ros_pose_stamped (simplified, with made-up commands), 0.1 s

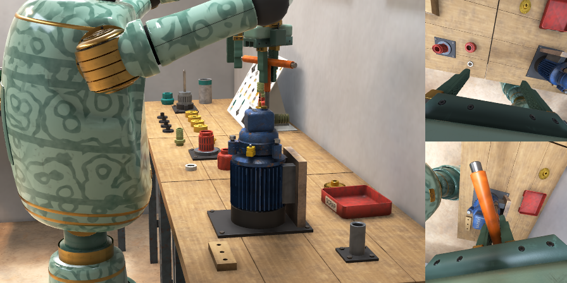R 436 49 339, 0 -1 -100, 89 45 -1, 16. L 408 325 344, 0 0 -100, -2 -100 0, 110. Base. Camera 56 -1556 582, 15 96 -23, 99 -15 -1
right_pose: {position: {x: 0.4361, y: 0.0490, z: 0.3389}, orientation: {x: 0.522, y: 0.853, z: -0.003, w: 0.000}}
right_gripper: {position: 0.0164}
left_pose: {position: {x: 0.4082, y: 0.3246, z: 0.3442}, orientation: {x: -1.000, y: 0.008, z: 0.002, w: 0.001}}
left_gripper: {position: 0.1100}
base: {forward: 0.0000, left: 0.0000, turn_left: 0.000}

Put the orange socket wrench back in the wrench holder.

right_pose: {position: {x: 0.4362, y: 0.0483, z: 0.3480}, orientation: {x: 0.461, y: 0.888, z: -0.005, w: -0.002}}
right_gripper: {position: 0.0000}
left_pose: {position: {x: 0.4081, y: 0.3247, z: 0.3441}, orientation: {x: -1.000, y: 0.008, z: 0.002, w: 0.001}}
base: {forward: -0.0001, left: 0.0000, turn_left: 0.000}
